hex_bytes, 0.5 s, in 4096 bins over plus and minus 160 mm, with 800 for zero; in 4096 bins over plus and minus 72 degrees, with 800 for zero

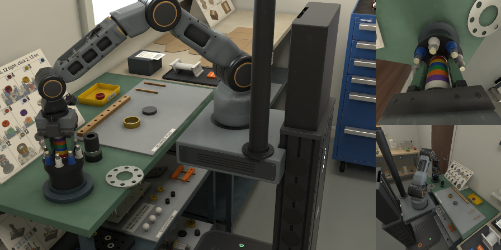R -365 663 1131, -1 100 0, 100 1 0, 43. Base. Camera 1626, -1 47 88, 100 3 0

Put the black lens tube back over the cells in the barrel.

83180E4767F57FC7CE8BD800800800
